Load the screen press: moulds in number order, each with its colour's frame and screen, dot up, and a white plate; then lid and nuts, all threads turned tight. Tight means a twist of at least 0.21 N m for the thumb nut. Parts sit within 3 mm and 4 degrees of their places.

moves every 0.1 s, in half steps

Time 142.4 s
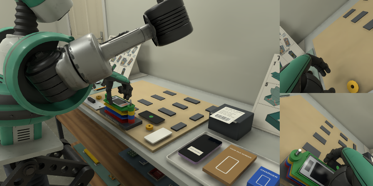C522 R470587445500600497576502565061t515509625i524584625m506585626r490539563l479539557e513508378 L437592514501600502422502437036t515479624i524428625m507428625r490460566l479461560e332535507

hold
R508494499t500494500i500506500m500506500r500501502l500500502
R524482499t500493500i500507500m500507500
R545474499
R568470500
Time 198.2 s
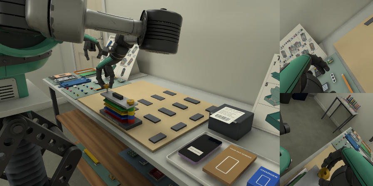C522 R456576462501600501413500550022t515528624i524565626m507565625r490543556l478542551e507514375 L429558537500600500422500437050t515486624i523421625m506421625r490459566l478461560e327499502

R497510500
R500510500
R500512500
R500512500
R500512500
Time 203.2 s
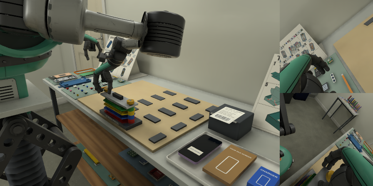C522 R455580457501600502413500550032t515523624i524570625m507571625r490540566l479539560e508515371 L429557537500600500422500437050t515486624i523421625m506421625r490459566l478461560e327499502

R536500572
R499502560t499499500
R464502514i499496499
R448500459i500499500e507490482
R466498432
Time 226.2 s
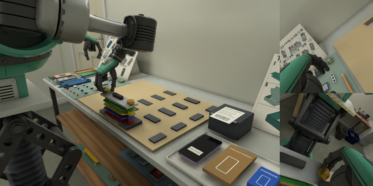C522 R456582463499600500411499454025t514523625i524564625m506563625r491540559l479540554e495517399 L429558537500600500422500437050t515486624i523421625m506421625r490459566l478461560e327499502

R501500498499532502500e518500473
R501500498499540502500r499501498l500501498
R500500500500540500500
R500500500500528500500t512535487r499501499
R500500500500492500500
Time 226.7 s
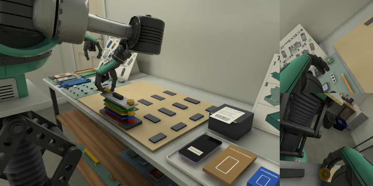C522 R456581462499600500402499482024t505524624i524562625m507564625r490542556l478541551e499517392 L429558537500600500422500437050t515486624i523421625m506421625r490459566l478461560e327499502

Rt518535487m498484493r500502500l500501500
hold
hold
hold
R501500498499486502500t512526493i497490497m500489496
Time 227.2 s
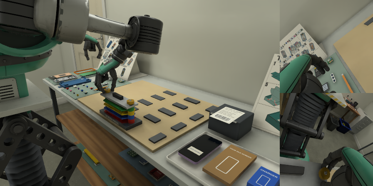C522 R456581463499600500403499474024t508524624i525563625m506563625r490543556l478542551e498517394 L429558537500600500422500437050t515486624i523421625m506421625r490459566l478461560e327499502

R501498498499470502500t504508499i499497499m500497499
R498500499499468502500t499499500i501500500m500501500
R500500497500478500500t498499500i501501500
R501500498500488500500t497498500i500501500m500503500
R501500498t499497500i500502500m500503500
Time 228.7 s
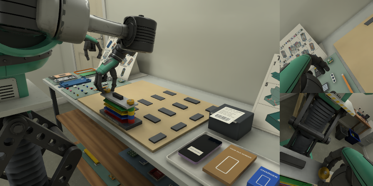C522 R456581463499600499411499454029t515522624i524567625m506565625r490540566l478539559e494517399 L429558537500600500422500437050t515486624i523421625m506421625r490459566l478461560e327499502

Ri500496500m500495500
Rt500501500i500495500m500501500
R500500500500504500500t500506500i499498500m500498499
R502500501500518500500t501519496i498493498m499492497r500500498l501500498e510494488
R503500500500532500500t503530490i498488495m499486494r500500497
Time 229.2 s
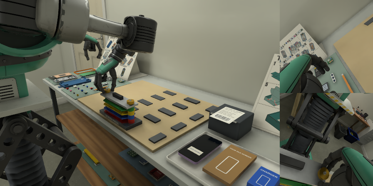C522 R456581463499600499409499459027t514522625i524565626m506563625r490540566l478539559e495517398 L429558537500600500422500437050t515486624i523421625m506421625r490459566l478461560e327499502

R501500498498540499500t504533488i498485494m499485493r500500497l501501497
R498500499498540499500t507534488i498483494m499483492r500500497
R500500500500526500500t510534488i497484495m499482492r500500497l501501498
Rt513534488r500500497l500500498
Rt515535488r500500497l500500498
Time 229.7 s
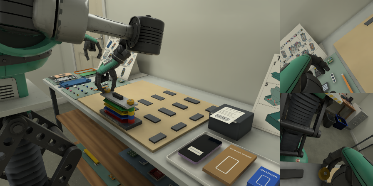C522 R456581463499600499402499482024t507523624i524562625m505562625r490540561l479540555e499518392 L429558537500600500422500437050t515486624i523421625m506421625r490459566l478461560e327499502

R500500500500500500500t516535488l500500498
Rr500501497l500501498
hold
Rt517536487l500501498
Rt518536487r500501499
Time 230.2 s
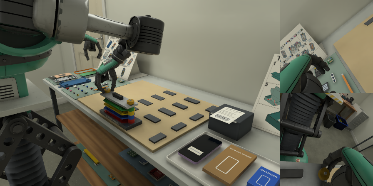C522 R456581463500600499402499481024t507523624i524562625m505562625r490541557l478541552e499518392 L429558537500600500422500437050t515486624i523421625m506421625r490459566l478461560e327499502

R500498500500494500500t511521495i498492497m500491496
R502498501499478502500t501502500i500499500m500499500r500500501l500500501
R502496501499466502500t499499500i500501500m500501500r500499501
R500496503500462500500t498498500i500501500m500502500
R502498501500468500500t499497500i500501500m500502500
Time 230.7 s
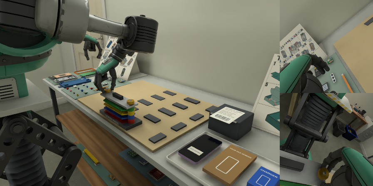C522 R456581463500600499410499457028t507521624i525565626m505564625r490541558l478541552e495517398 L429558537500600500422500437050t515486624i523421625m506421625r490459566l478461560e327499502

R500498500500484500500t499496500i500501500m500503500
Rt503496500i499506500m500507500r500500502l500500502
Rt505499500i499507499m501507500
Rt506502500i499505500r500501504l501498503
R500500500t504503500r500500504l500499503
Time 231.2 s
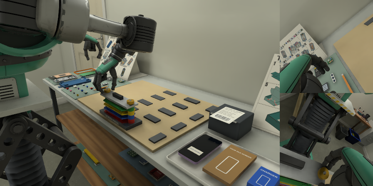C522 R456581463500600499411499454038t513519624i524572625m506571625r490541561l478540555e494517399 L429558537500600500422500437050t515486624i523421625m506421625r490459566l478461560e327499502

Rt503503500l500500503
Rt502506500i500495500m500495500r500499504l501499504
R500502497i500494500l501499503
R500502494t501505500i500494500m500495500
Rt500504500i500494500m500495500
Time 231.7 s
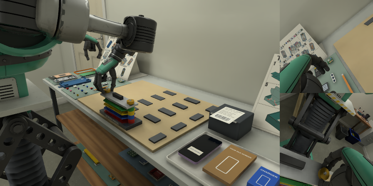C522 R456581463500600499411499454026t515525624i524566626m506566625r491540566l479539560e494517399 L429558537500600500422500437050t515486624i523421625m506421625r490459566l478461560e327499502

Rt500499500i500494500m500495500
Ri500494500m500495500
Rt501505499i500497499m500498499
Rt502519495i499492497m500494497r500500498l500500498
R503500500500508500500t504530490i498487495m500489495r500500497
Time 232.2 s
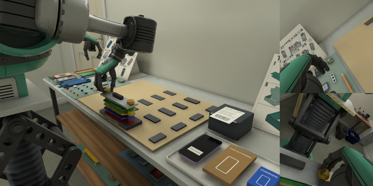C522 R456581463500600499411499454021t514527624i524563626m506562625r491540565l479539558e494517399 L429558537500600500422500437050t515486624i523421625m506421625r490459566l478461560e327499502

R502500501500524500500t504533488i497484494m500486494l501500497e513496485
R500500500498536499500i497483494r500500497
R501500498500542500500t506531488m499485493r499500497l501501497
R500500500500536500500t508531488
Rt511531488r500500497l500500498
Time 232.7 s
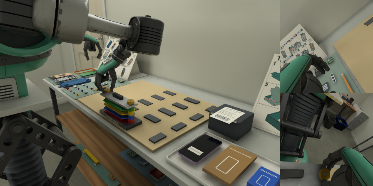C522 R456581462499600499402499483019t509528624i524561625m507563625r490540560l479540555e499518392 L429558537500600500422500437050t515486624i523421625m506421625r490459566l478461560e327499502

Rm498484492l500500498
Rt513531488r500501497l500500498
hold
Rt513532488l500501498
R500500500500508500500
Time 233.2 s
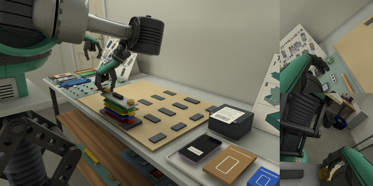C522 R456581463499600499401499483019t510528624i525562625m505562625r490541557l478540552e499518392 L429558537500600500422500437050t515486624i523421625m506421625r490459566l478461560e327499502

R500500500501518498500t513532487r500501499l500501499
R500500500501526498500
R500500500500530500500
R500500500500530500500t514532487i496483493r499501499l500501500
R500500500500530500500e514494478
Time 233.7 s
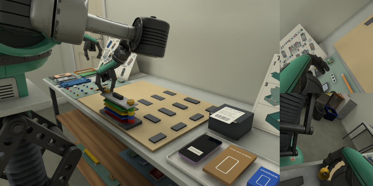C522 R456581463500600499400500506018t509529623i525562625m505561624r490542556l478542551e501518387 L429558537500600500422500437050t515486624i523421625m506421625r490459566l478461560e327499502

R501500498500526500500
R500500497500520500500t517532487i496482492m501487494r500501500
R500500497500514500500
R500500497500512500500
R500500500500500500500t519532487i495481493
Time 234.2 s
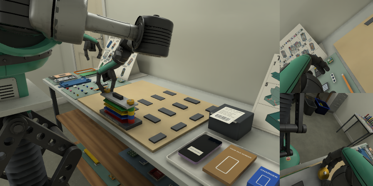C522 R456581463499600499402499519017t508529623i526562625m506561624r490543556l478542551e503517383 L429558537500600500422500437050t515486624i523421625m506421625r490459566l478461560e327499502

hold
R500498497t520532486i494480492
hold
R500500497
R500500497500500500500t517528490i496483494m500489496
R500498497500488500500t508512497i498492498m500496498
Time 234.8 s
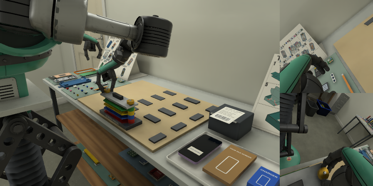C522 R456581463499600499401499515018t509529624i525564626m506561624r490543556l478542551e503518384 L429558537500600500422500437050t515486624i523421625m506421625r490459566l478461560e327499502

R500498497500474500500t500499500i501500500m500501500
R500498497500466500500i500501500
R498498496500462500500t499498500i500501500m500501500
R505484488500470500500t500498500i499502500m500502500
R514468480500484500500t500496500i500504500m500504500
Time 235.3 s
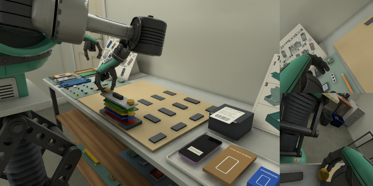C522 R456579462499600499401499487026t509526624i525566626m506566625r490543556l478542551e500518390 L429558537500600500422500437050t515486624i523421625m506421625r490459566l478461560e327499502

R527468468501494498500t503491500i499509499m500510499r500500503l500500503e522476471
R540482453t504492500i499508499m501511499r500498506l501498505e529480451
R546492442t504496500m501507500r500499504l501497506e529488441
R550494438501498498500t503499501r500498505l501498504e526492435
R553494435501486498500m500499501l500500502e521490442
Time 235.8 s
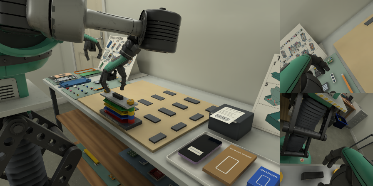C522 R468575448501600501401501484043t514518624i524575625m507576625r490541563l479539557e507514377 L429558537500600500422500437050t515486624i523421625m506421625r490459566l478461560e327499502

R555494432500472500500r500499503l500500502e514488452
R557496430500464500500r500500502
R557496430501464498500r500500502
R548502441498470499500
R535506456498478499500
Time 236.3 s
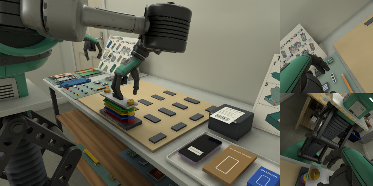C522 R482575431501600502410502457042t514518625i524575625m506575625r490540566l478539559e510511364 L429558537500600500422500437050t515486624i523421625m506421625r490459566l478461560e327499502

R518508476498488499500
R506504492
hold
hold
R500510500t501503500i500499501m500498500
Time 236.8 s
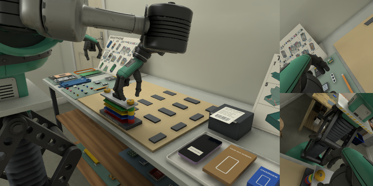C522 R483575429501600502411502454042t514518625i524575625m506575625r490540566l478539559e510511362 L429558537500600500422500437050t515486624i523421625m506421625r490459566l478461560e327499502

R502522501t501506500i500496501m500495500
R500526500t500506500i500495500m500495500
R499522502t500506500i499493500m500495500e499502504
R499514502t500505500i500493500m500495500
Rt500505500i500494500m500495500
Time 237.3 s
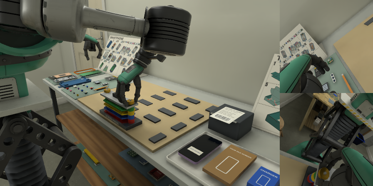C522 R483581430502600502411502454026t515526625i524566626m506567625r490540566l478539559e510513364 L429558537500600500422500437050t515486624i523421625m506421625r490459566l478461560e327499502

Rt500501500i500493500m500495500
Ri500498500m500495500
Rt500509498i499495499m500497499
R503500500500502500500t502522493i498490496m499493496r500500497l501500498
R503500500502516501500t503533487i497485494m499487493
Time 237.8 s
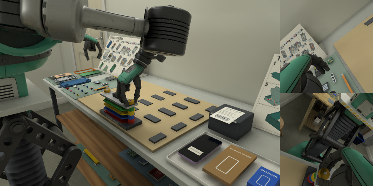C522 R483581429501600502410502456021t515528624i524564626m506565625r490540565l479539558e510513363 L429558537500600500422500437050t515486624i523421625m506421625r490459566l478461560e327499502

R500500500502532501500t504534486i497483493m499485493r500500497l501501497
R499498502500542500500t504532487r500500497
R499498502500540500500m500484493r500500497l501500498
R499498502502526501500r500500497l500500498
Rt509532487i498485495m499483493r500500497l500500498
